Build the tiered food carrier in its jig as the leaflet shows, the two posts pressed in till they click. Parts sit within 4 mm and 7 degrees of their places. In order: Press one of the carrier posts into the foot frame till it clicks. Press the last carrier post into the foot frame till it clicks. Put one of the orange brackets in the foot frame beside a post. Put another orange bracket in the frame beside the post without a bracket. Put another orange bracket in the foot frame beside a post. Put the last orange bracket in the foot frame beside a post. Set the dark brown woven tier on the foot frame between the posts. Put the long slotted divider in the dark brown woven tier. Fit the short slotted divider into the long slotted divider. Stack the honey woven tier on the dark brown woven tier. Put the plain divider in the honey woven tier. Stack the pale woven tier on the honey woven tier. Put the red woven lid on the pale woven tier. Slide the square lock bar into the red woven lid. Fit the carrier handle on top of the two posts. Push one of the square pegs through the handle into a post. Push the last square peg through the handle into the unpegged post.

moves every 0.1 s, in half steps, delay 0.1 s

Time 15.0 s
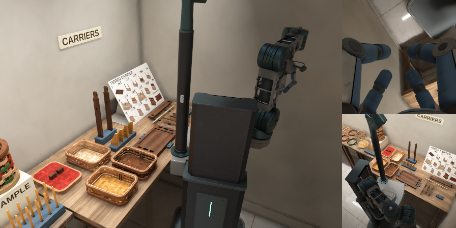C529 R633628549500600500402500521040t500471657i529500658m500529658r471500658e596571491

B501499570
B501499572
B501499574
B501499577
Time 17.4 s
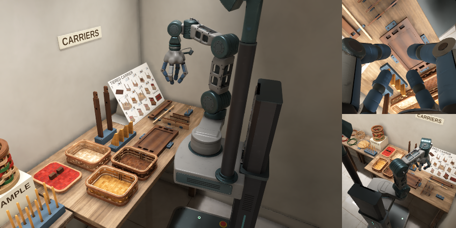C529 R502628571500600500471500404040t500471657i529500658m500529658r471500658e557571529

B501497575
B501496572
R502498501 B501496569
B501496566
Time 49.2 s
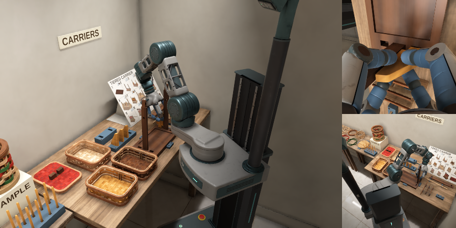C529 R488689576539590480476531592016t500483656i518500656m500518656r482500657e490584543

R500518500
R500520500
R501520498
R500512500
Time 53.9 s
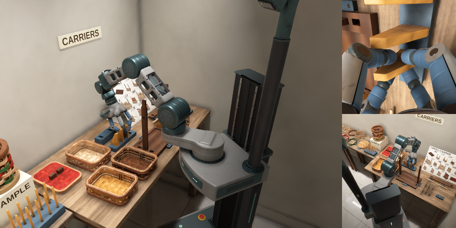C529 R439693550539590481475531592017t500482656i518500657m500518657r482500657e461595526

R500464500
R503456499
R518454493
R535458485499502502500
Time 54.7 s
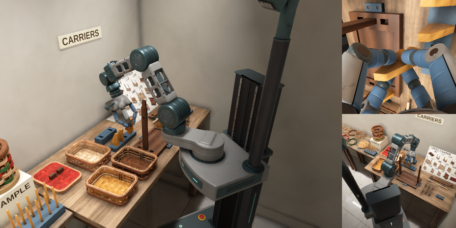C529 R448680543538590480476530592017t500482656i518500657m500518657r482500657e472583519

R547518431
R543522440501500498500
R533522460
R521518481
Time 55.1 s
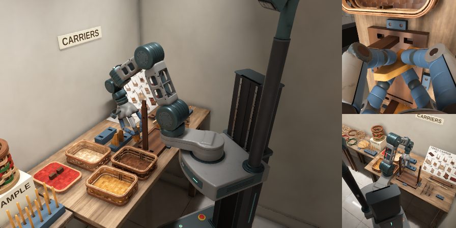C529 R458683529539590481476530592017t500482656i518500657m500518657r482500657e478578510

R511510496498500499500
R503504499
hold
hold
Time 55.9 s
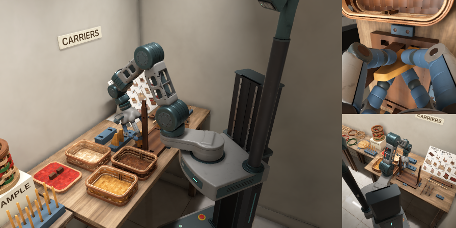C529 R462688526540590480476531592017t500482656i518500657m500518657r482500657e477578510

R500516500
R500516500
R500520500
R500520500
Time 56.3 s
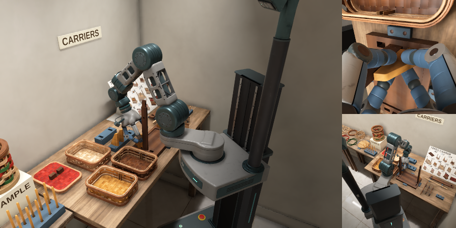C529 R462692526539590480476531592017t500482656i518500657m500518657r482500657e475579511

R500512500
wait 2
Rt500506497i488500494m500488494r510500495
R499500502t500499500i501500500m500501500r499500500
R495492502t500498500i502500500m500502500r498500500
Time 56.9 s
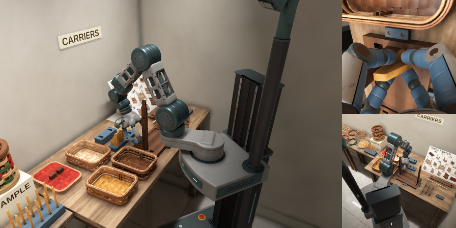C529 R462694526539590480476531592017t500482656i518500657m500518657r482500657e474580512

R491480505t500496500i504500500m500504500r496500500
R486466507t500492500i508500500m500508500r493500500
R478458510t500491500i509500499m500509499r492500500
R459452519502500501500t500495501i506500500m500506500
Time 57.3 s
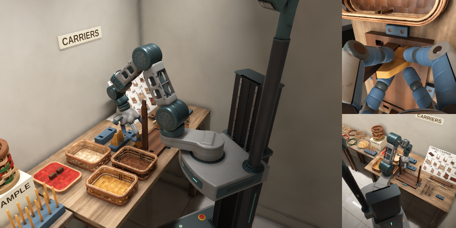C529 R459688527539590480476531592030t500475657i524500658m500524658r476500657e475579511

R437452529i502500500m500502500r497500500
R418460538502502501500
R408470545502502501500t500501500
R412490542
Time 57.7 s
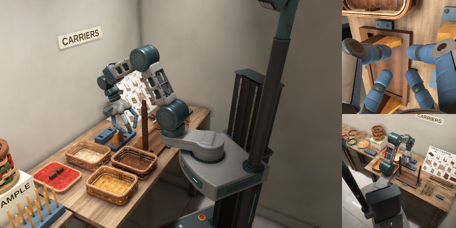C529 R445679534538590481476529593037t500472658i528500657m500528657r472500657e472581512

R424508539
R446524529498500499500
R466534518
R491544505497500501500
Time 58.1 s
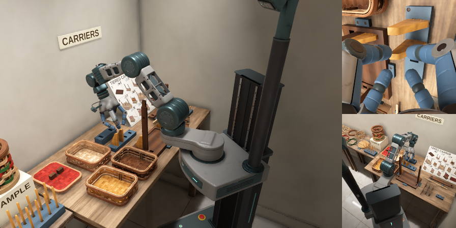C529 R431681542539590480477530592036t500473657i528500657m500528657r472500657e462591519

R511548494
R519544491
R517534492
R511522496
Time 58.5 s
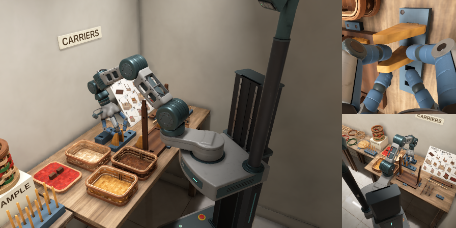C529 R433691541539590480476531592036t500473657i528500657m500528657r472500657e459594521

R506514496
R503506497
hold
hold
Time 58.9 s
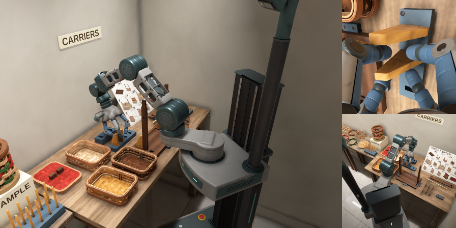C529 R434693540539590480476531592036t500473657i528500657m500528657r472500657e459595521

R500500500501498498500t500505500i495500500m500495500r504500500
hold
Rt500505500i495500500m500495500r504500500
R500500500500498500500t500505500i495500500m500495500r504500500
Rt500505500i495500500m500495500r504500500
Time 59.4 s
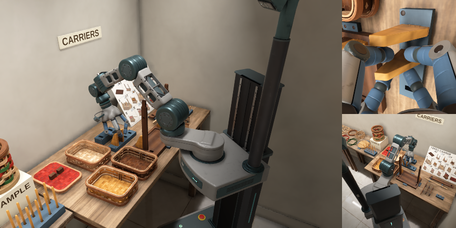C529 R434693540539590480476531592027t500477657i523500657m500523658r476500657e459595521

Rt500505500i495500500m500495500r504500500
Ri499500500m500499500r504500500
Rt500505497i492500496m500492496r507500497
Rt500510494i484500491m500483491r515500492
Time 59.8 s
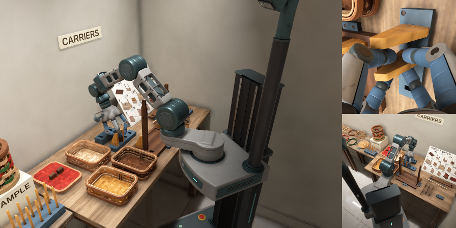C529 R434693540540590481475531592020t500482658i520500658m500520658r478500658e459595520

R500498500t500514492i477500487m500476487r522500488
R500488500i479500489m500478488
R500478500i480500489r519500489
R500466500m500479488
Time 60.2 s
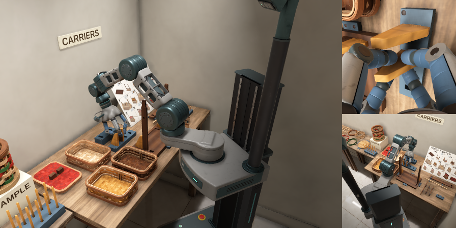C529 R434692540540590481475531592016t500483656i517500656m500518657r481500656e459594520

R502456501502502501500
R517454501508514501500
R533456504514528502500
R549460508522546505500
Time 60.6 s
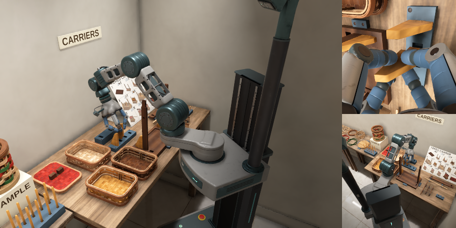C529 R435684540538590481478528593016t500483656i517500656m500518657r481500656e463590518

R557466509528560506500e571448468
R566472509530566506500
R570474509527568507500
R574478506525568509500
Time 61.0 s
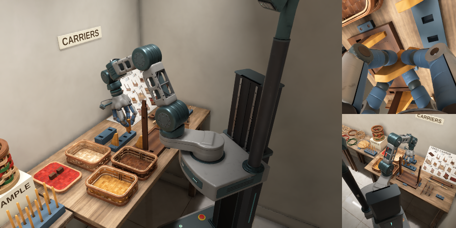C529 R447677542527595486517510598016t500483656i517500656m500518657r481500656e477579511

R575480504525570509500
R574482501520570509500
R572484501518570510500
R571484498516572509500
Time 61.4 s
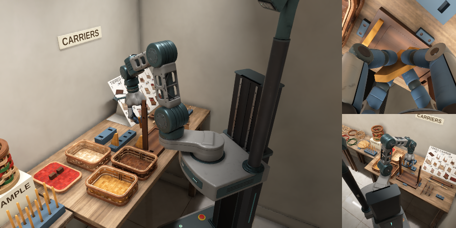C529 R462673543514599492563497577016t500483656i517500656m500518657r481500656e492573500

R570482494516572509500
R568480490513572510500
R565480487513572510500
R562480488511572509500
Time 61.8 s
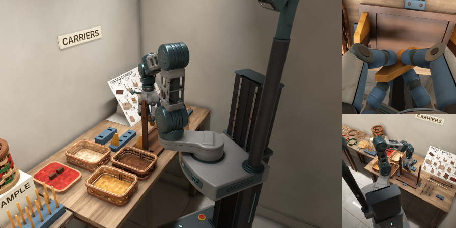C529 R477669542503600498594497534016t500483656i517500656m500518657r481500656e502571485

R559482489511572509500e496506429
R559490495509572508500e483502444
R558496501509572508500e480498465
R564506519506570516500e476496494
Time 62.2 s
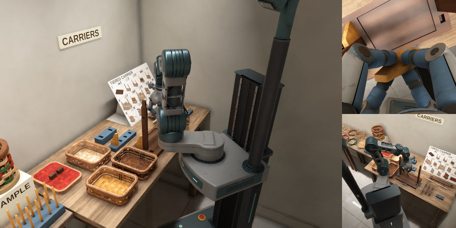C529 R489666540497600507598505481016t500483656i517500656m500518657r481500656e503573470

R569516532504568526500e476494529
R568530554499566532500e494494580
R559542569495564537500
R542554579491562540500
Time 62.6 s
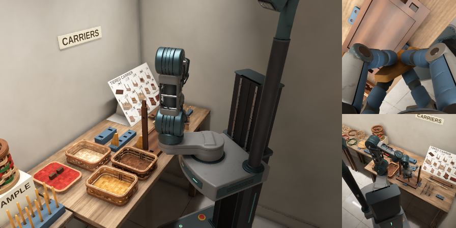C529 R503669546485598513574520436016t500483656i517500656m500518657r481500656e499571476

R522558579491560540500
R498554571492550534500
R477546558493536525500
R471534536498518514500
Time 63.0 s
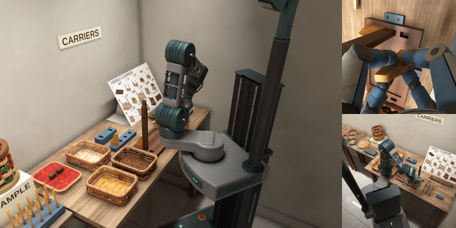C529 R508680563465592518534530411016t500483656i517500656m500518657r481500656e510573504

R477524518
R487512505t500512494i481501490m500478487r519501490
hold
R498500499
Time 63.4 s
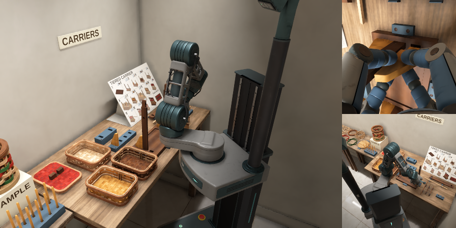C529 R503686568460590520524531408016t500483656i517500656m500518657r481500656e513575511

hold
hold
R498508499500502500500
R496516500
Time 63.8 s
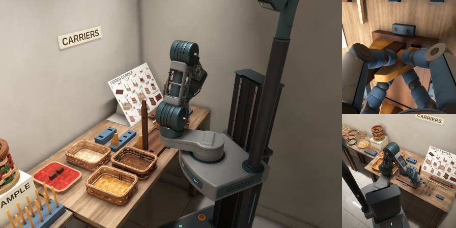C529 R503686568460590520525532408016t500483656i517500656m500518657r481500656e513575511

R496518500500502500500
R498514499
R500514500
R500518500
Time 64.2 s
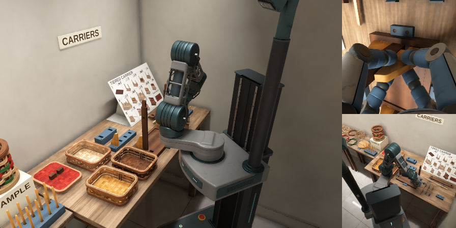C529 R502689568461590521523532408016t500483656i517500656m500518657r481500656e514576513

R500520500
R500520500
R500512500
hold
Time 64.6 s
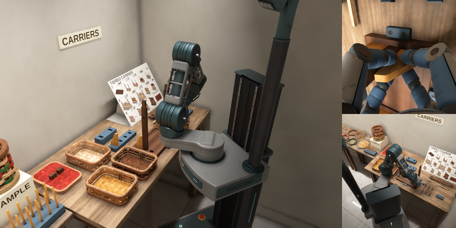C529 R502693568461590521523532408016t500483656i517500656m500518657r481500656e516577516

hold
Rt500506497i490500495m500489494r510500495
R501498498t500499500i499500500m500501500r501500500
R503490497t500498500i502500500m500502500r498500500
R509480495t500496500i504500500m500504500r496500500
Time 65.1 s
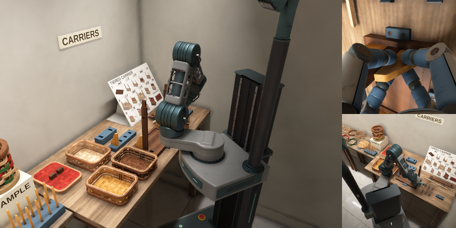C529 R502693568461590521523532408018t500482657i518500657m500519657r480500656e516577516

R514468493t500492500i508500500m500507500r492500500
R520458489501498498500t500491500i508500500m500507500r491500500
R525452478507486494500r494500500
R524450465514472489500t500498501r499500501
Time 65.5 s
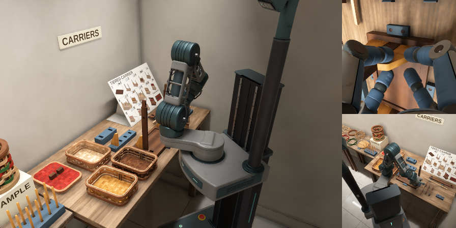C529 R505687567461590521524532408032t500475657i525500657m500525657r474500657e514575511

R515452454522456479500
R505458452527442473500
R492466453527436468500
R481474454523434467500
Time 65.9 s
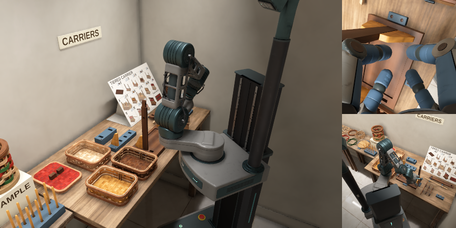C529 R509677558467591524554539425036t500473658i528500657m500528657r472500658e506572495

R469482460518434464500
R462488466513434464500e498500420
R455492474509434465500e514500438
R446496479504434465500
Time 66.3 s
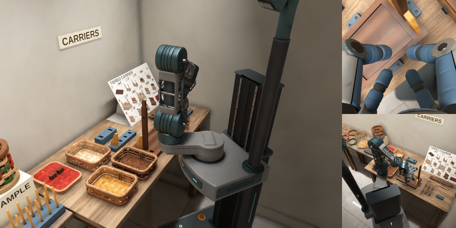C529 R503673550479595524590528467036t500473658i528500657m500528657r472500658e500571477

R438502488500434465500
R431504494495434467500
R428504495488434468500
R425506496485434469500
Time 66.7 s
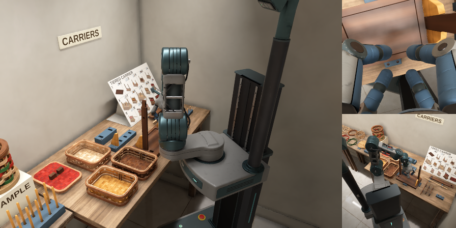C529 R491673546494598517599504514036t500473658i528500657m500528657r472500658e502571474

R420506498481432472500
R415504496478432475500
R409504493475434478500
R404504489473434482500
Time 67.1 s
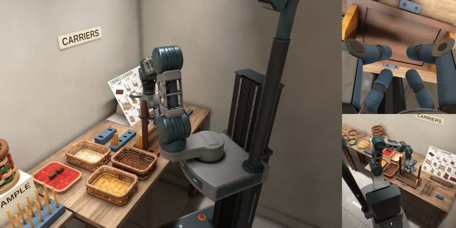C529 R475674545509599504579490561036t500473658i528500657m500528657r472500658e494574485

R397504486471432485500
R391504481471432487500
R388504477470432489500
R389506474469434491500
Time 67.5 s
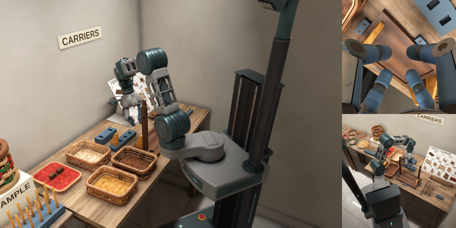C529 R453675542523597492539499592036t500473658i528500657m500528657r472500658e479580497

R395516470466434494500
R404528469466436494500
R427538473471448496500
R452544475478464499500
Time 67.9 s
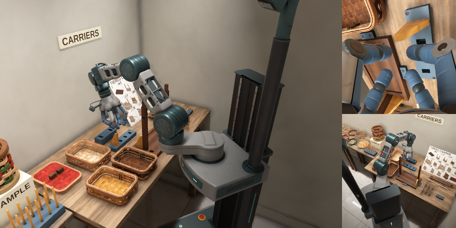C529 R431678536536592483492521597036t500473658i528500657m500528657r472500658e460591507

R486546481488480502500
R510548487
R518544493
R516534494
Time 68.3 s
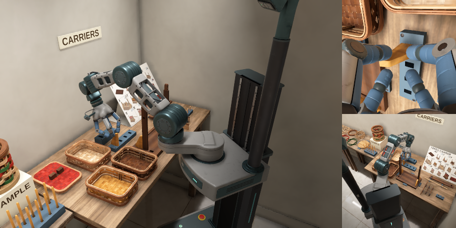C529 R426687531540590480476531592036t500473658i528500657m500528657r472500658e454598508

R511522496
R507512499
R504506500
hold
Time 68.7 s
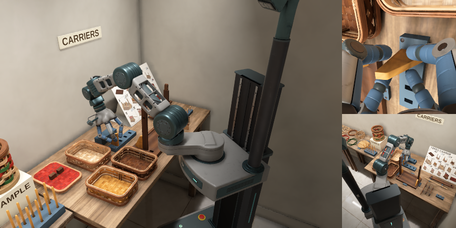C529 R429693530539590480476531592036t500473658i528500657m500528657r472500658e455599507

hold
Rt500505500i496500501m500496501r505500500
R500500500500502500500m500496501
Rt500506500i496500500m500495500r506500500
R500500500499500502500t500506500i494500500m500494500r506500500
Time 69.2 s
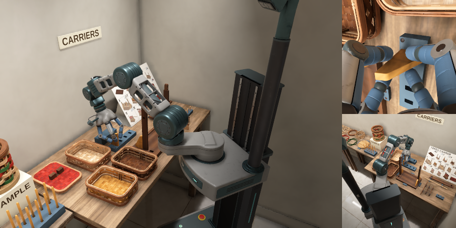C529 R429693530539590480476531592031t500476658i526500658m500526658r475500658e455599507

Rt500506500i494500500m500494500r506500500
Rt500506500m500494500r506500500
Rt500500499i495500499m500499499r500500499
Rt500504498i495500498m500494497r506500497
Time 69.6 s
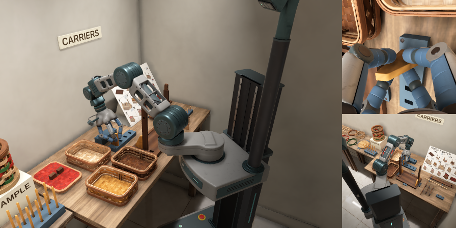C529 R429693530538590480476531592020t500481659i520500658m500520659r480500659e455599507

Rt500510495i487500494m500486493r515500493
R500498500t500516492i480500489m500478489r523500488
R500488500t500516491i478500487m500477487r524500486
R500478500i479500488m500478488r523500487
R500464500t500515492
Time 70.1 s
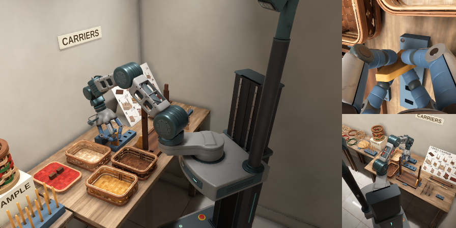C529 R429692530538590480476531592016t500483657i518500657m500518657r482500657e456598507

R500456500
R500456500
R500464500
R500474500
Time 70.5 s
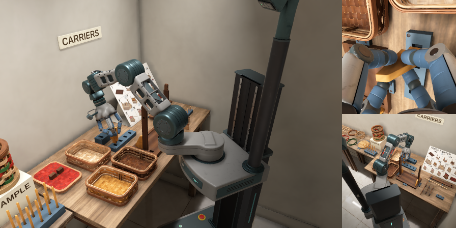C529 R429684530538590480476531592016t500483657i517500657m500518657r482500657e458595506

R500484500
hold
hold
R500500500
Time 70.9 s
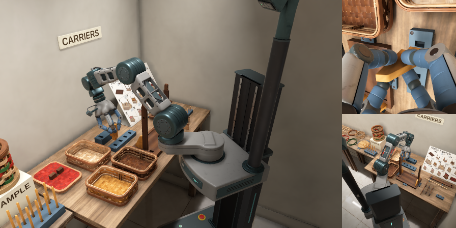C529 R429680530538590480476531592016t500483657i517500657m500518657r482500657e458593506

hold
B499500500
B491500500
B476500500
B460500499
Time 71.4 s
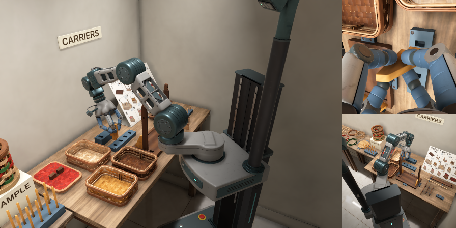C529 R430680531539590480476531592016t500483657i517500657m500518657r482500657e460593506

B452500499
B452500499
B459500499
B472500499
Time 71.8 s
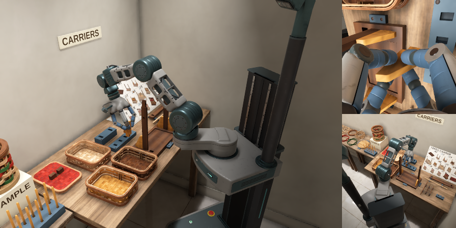C529 R448680540538590480476531592016t500483657i517500657m500518657r482500657e477593515

hold
hold
R495502496500498500500 B500500500
R500496491498490506500
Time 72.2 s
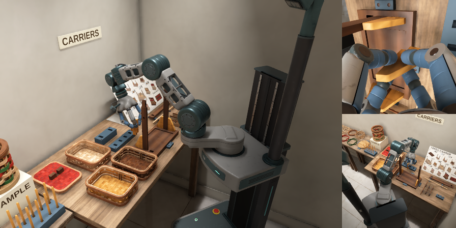C529 R454680543538590480477531592016t500483657i517500657m500518657r482500657e483593518

R499492482495480511500
R489490460490462518500t500514493i480499488m499478488r523499487
R485486445488446523500i480499488m499478488r523499487
R487482433488436528500i480499488m499478488r523499487
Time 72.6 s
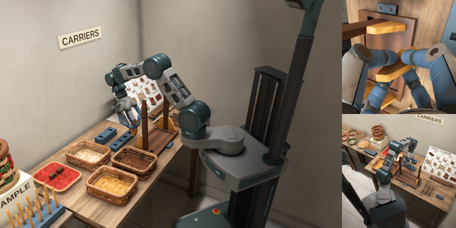C529 R453679539534592482460532586016t500483657i517500657m500518657r482500657e486590514

R489480425488434528500i480499488m499478488r523499487
R492480422491432526500i480499489m499478488r523499487
R500480426493430525500i480499489m499478488r523499487
R508480427496430524500i480499489m498478488r523499487
